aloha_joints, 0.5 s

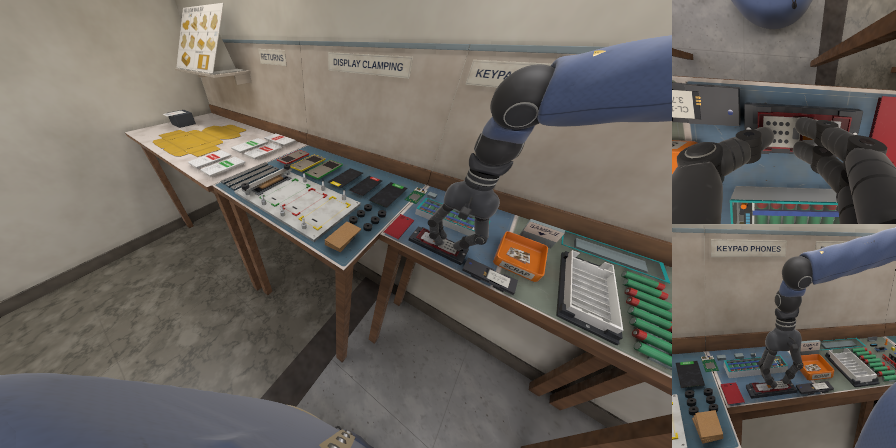R joints 121 20 -111 113 -68 22 99, 661 11 38, 0 3 -100, 12 99 3, 23, tips 0 -23 176, 15 22 178, -15 22 178. Torso joints 446. Camera 127 42 470, 64 41 -65, 53 -85 0
[2.108, 0.356, -1.942, 1.978, -1.188, 0.386, 1.732, 0.15, 0.000, -0.023, 0.176, 0.015, 0.022, 0.178, -0.015, 0.022, 0.178, 0.446]

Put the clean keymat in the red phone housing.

[2.108, 0.357, -1.942, 1.980, -1.188, 0.386, 1.733, 0.21, 0.000, -0.029, 0.177, 0.015, 0.025, 0.178, -0.015, 0.025, 0.178, 0.446]
